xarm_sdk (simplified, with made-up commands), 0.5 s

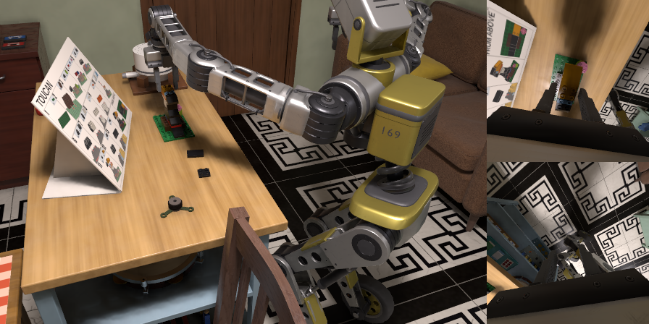R 270 -300 1026, 0 0 -100, -76 -65 0, 42. L 600 181 947, 0 0 -100, -48 -88 0, 42. Base. Camera -323 980 1509, 50 -65 -57, -78 -62 2
right.set_servo_cartesian([270.0, -299.9, 1025.7, -179.9, 0.1, -49.6])
right.set_gripper_position(324)
left.set_servo_cartesian([600.0, 180.8, 947.5, 179.9, 0.0, -28.8])
left.set_gripper_position(322)
base.move(0.0, 0.0, 0.0)

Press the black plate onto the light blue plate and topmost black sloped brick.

right.set_servo_cartesian([269.8, -300.0, 1025.6, -179.9, 0.1, -49.6])
left.set_servo_cartesian([528.8, 215.2, 965.0, 180.0, 0.0, -30.3])
left.set_gripper_position(399)
